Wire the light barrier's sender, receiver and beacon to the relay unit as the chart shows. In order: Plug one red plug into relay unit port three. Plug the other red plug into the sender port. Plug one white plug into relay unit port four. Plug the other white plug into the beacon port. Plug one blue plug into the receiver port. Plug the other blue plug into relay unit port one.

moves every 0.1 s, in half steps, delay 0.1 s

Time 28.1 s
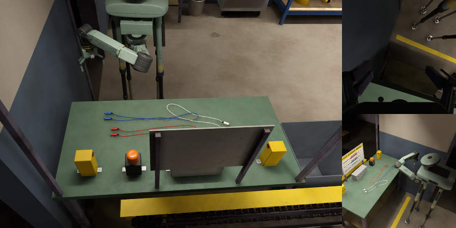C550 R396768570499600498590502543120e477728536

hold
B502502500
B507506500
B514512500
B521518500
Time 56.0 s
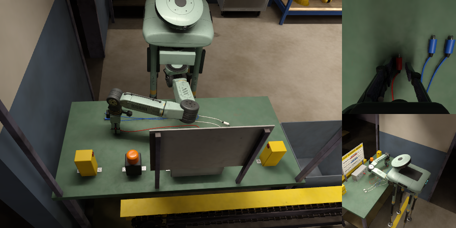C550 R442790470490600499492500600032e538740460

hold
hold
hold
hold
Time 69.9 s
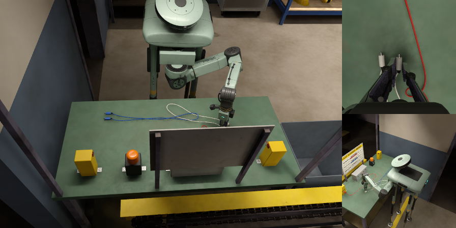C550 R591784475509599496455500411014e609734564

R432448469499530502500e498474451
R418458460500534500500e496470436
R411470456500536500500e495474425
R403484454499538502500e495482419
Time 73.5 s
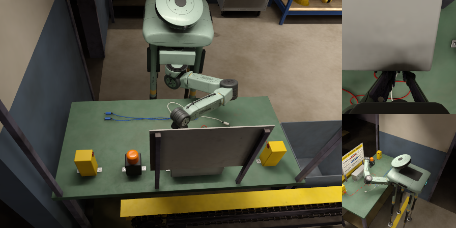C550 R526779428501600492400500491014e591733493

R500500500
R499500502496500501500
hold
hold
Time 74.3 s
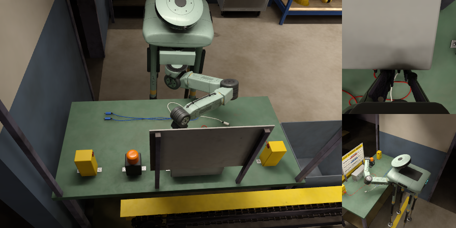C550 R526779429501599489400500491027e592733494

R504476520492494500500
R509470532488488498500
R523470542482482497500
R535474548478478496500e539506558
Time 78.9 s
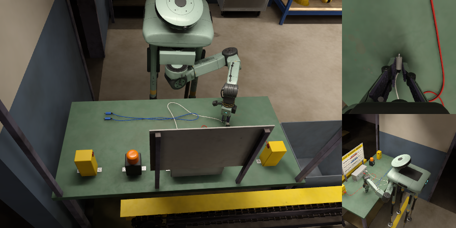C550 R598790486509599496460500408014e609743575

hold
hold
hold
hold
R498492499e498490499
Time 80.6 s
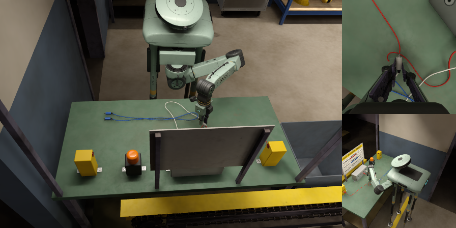C550 R555774470508599493431501428014e608726543

R393500461499524502500
R393500461500522500500e474500379
R391498461500522500500e466508372
R389500458499524502500e454500382
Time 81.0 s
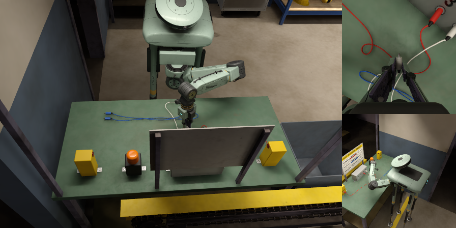C550 R536774463507599493421501438014e605726525

R395500462499524502500e445490398
R393496461498524501500e439510390
R395498462498522501500e432516394
R391500461499524502500e422504405
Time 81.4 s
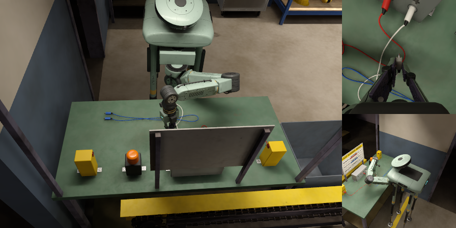C550 R513773455505600492412501453014e593726500

R391498461500524500500
R391496461498524501500
R393498459498522501500
R396502458498524501500e412498444
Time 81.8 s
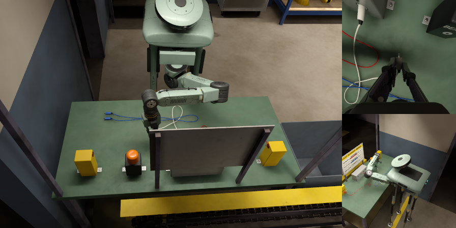C550 R488773446504600491405501470014e571726478

R406506457499524502500e418502452
R425514450499522502500e431510460
R447522446498520501500
R472526448498516501500
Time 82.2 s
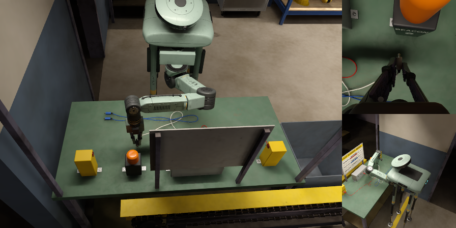C550 R472776437502600491401501485014e556728469

R489524455498514501500
R500516466
R503510478
R503504490500502500500
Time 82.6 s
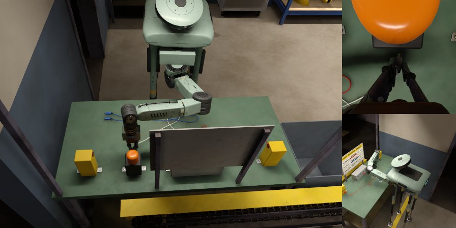C550 R470779430501599490400500492014e553731467

R501500496
R500498500500500500500
R500500500
hold
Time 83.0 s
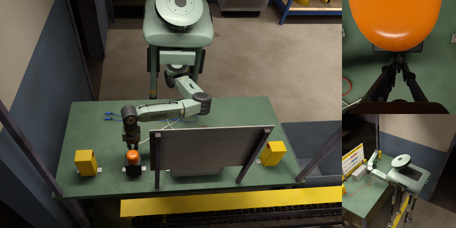C550 R470780429501600490400500492014e553732467

hold
hold
R503498497
R504496495
R504496493
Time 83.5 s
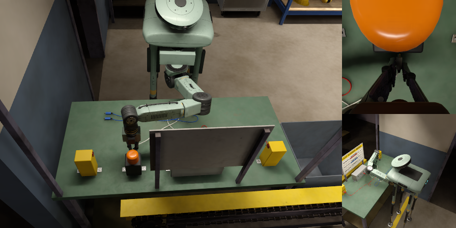C550 R471779428501600490400500492014e553732467

R502498492
R501500490
R500500485
R501500484
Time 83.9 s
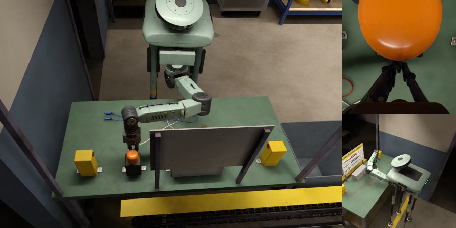C550 R471779427501600490400500492014e553732467

R501500482498498501500
R502500480
R502500480
hold
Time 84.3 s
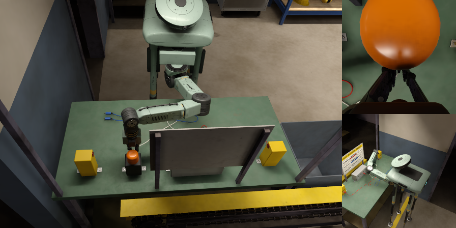C550 R471779424500600491400500492014e552733466

hold
R501500496e505490506
R501500502
R501500502498500499500
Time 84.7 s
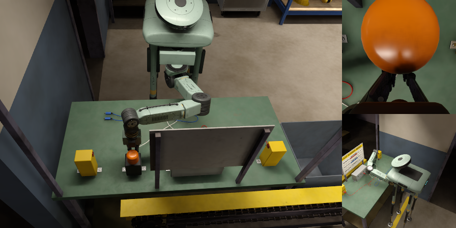C550 R471779424500600490400500492014e552732466

hold
hold
R500500500500500500518
R500498500
R501494502
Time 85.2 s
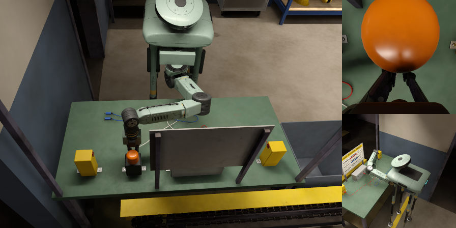C550 R471779424500599490400499492014e553732467

R500488506498502499500
R497480516496508499500
R494472525492516500500
R491470535487524500500
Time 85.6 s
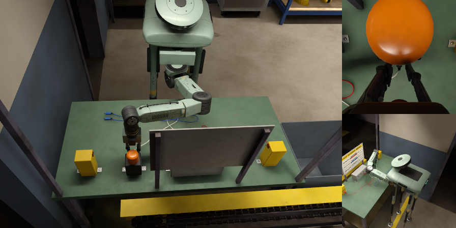C550 R471776427500599488400500496032e554730468

R485474542485528500500
R477482547485534502500
R471490548485534502500e506520494
R466494550484536504500e503526490
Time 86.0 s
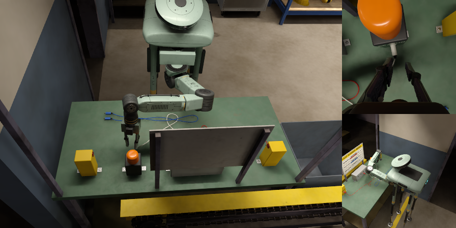C550 R467771436496597477402500517032e557730469

R462496549486536504500
R462496551486536506500
R461496551485536508500
R461498551488536507500
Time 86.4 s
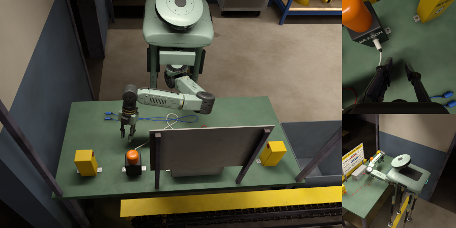C550 R461770444487594470408500539032e557732468

R462500549489534507500
R461502551494536506500
R463504553497538503500e488510492
R462506555502538499500
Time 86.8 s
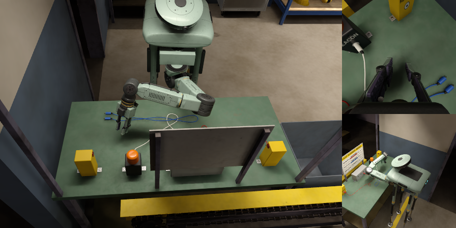C550 R452770456473591468423500564032e555735466

R460506555506536494500
R463506553509536490500
R463508552510536488500
R465508552510536486500
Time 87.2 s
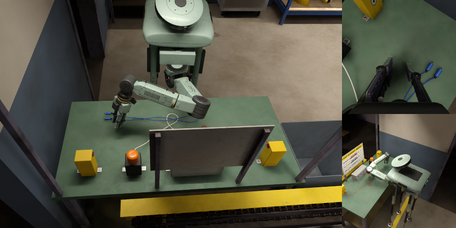C550 R445771466470593477439500580032e549736464

R466510550508536486500
R469512547507536483500e442496491
R470516545507536483500
R473518542505534485500
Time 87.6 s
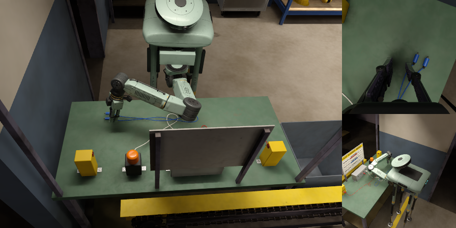C550 R438774477476597490462500593032e537737461

R474522538505534485500
R478520531502530486500
R484518526502526488500
R488512519500518492500
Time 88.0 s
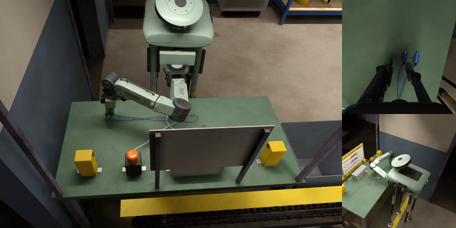C550 R432778485487599498488500599032e523738460

R492508512502510494500
R496504505501504498500
hold
hold
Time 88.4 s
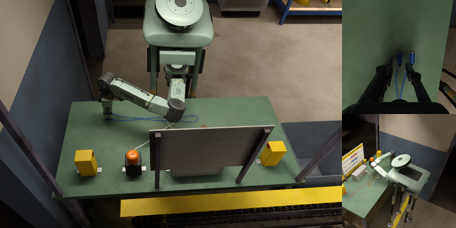C550 R431780488490600500494500600032e521738460

hold
hold
R500506500
R500514500
R498528501e501506498
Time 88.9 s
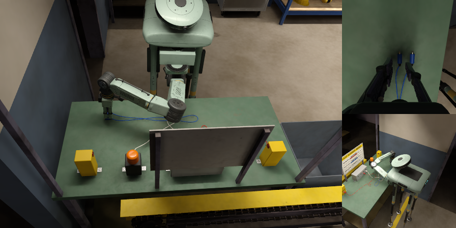C550 R431780488490599499494500600032e521739460

R498538501500498500500
R499538502
R499532502
R499522502
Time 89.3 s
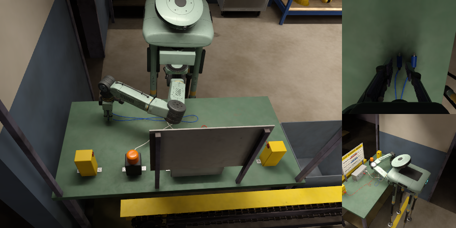C550 R430787488490599499493500600032e521741459

R500514500
hold
hold
hold
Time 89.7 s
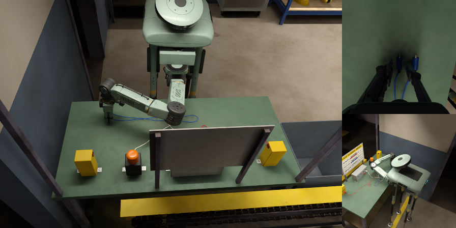C550 R430790488490599499493500600032e521743459

R500500500501500498468
hold
hold
hold
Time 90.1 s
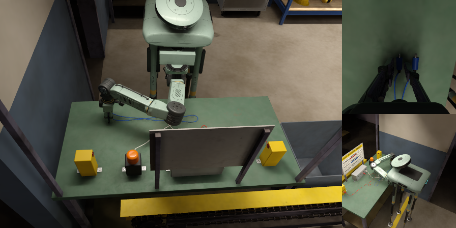C550 R430790488490600500494500600023e521743459

hold
hold
hold
hold
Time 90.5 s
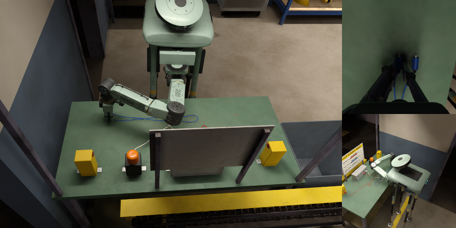C550 R430790488490600500493500600014e521743459

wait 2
R498494499500498500500
R499486498500496500500
R497478491499490502500
R495472482499484502500
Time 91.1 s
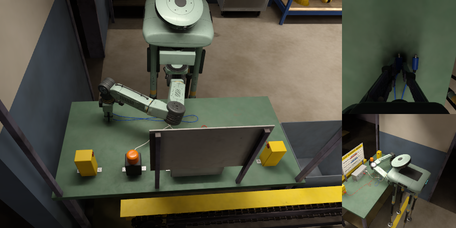C550 R430788488490600499491500600014e521741459

R492466472500476500500e500472508
R490462464500468500500
R488466457500464500500
R485472454500462500500
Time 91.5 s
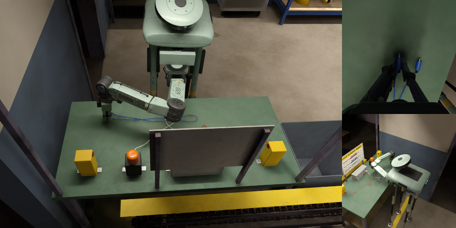C550 R428781481490599497473500596014e520736461

R484480449500460500500
R483486447498458499500
R484494443498460501500e490486505
R483498445498460501500e488488505
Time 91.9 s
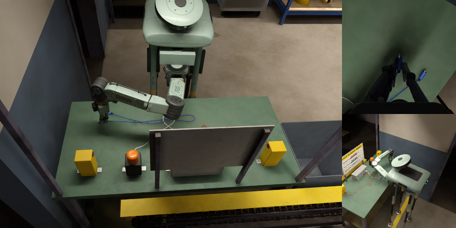C550 R426777472492600495449500586014e518734462

R484498443499460502500e486490504
R482498442500460500500e482492505
R484500443500462500500
R484500443498460501500
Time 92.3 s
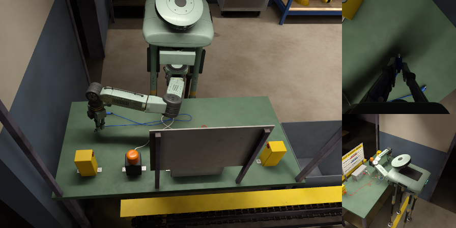C550 R422777459493600493425500566014e514732463

R482500442498460501500
R481498444498460501500
R481498444500460500500
R484500443500460500500e468496509
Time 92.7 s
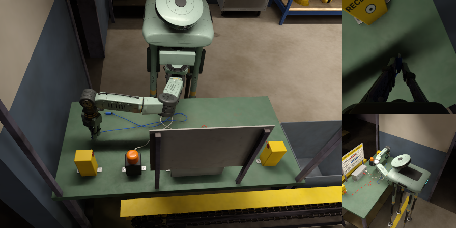C550 R418777448495599491411500545014e510732463

R488502444498460501500
R489504447498460501500
R493506448498462501500
R499508449498464499500
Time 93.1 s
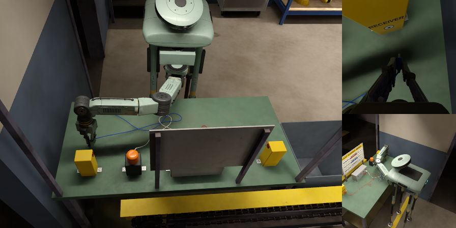C550 R415777435498599490401500513014e501733465

R501508456498470499500
R502508465500478500500
R501504475499488502500
R503502484499494502500
